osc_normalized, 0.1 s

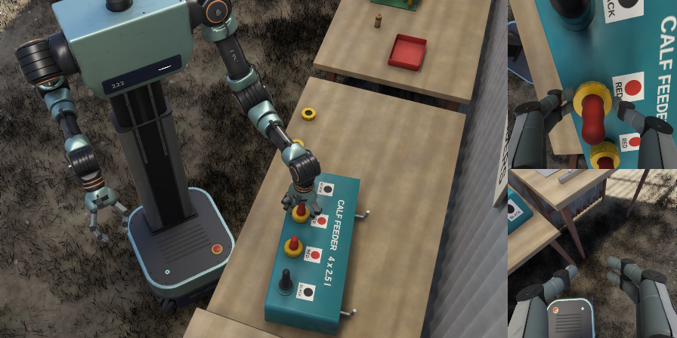R 331 -239 231, 64 -1 -77, -1 -100 0, 42, tips 0 -31 146, 12 29 147, -12 29 147. L 491 315 161, 0 0 -100, 81 59 0, 51, tips 0 35 145, 12 -32 147, -12 -33 146. Base. Camera 1270 -200 1685, -53 24 -81, 45 89 -3

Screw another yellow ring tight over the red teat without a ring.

[0.000, 0.000, 0.000, 0.000, 0.000, 0.000, 0.33, 0.000, 0.000, 0.000, 0.000, 0.000, 0.000, 0.000, 0.000, 0.000, 0.001, -0.002, 0.002, 0.000, 0.000, 0.000, 0.07, 0.000, 0.022, 0.000, 0.000, -0.019, 0.000, 0.000, -0.019, 0.000, 0.000, 0.000, 0.000]
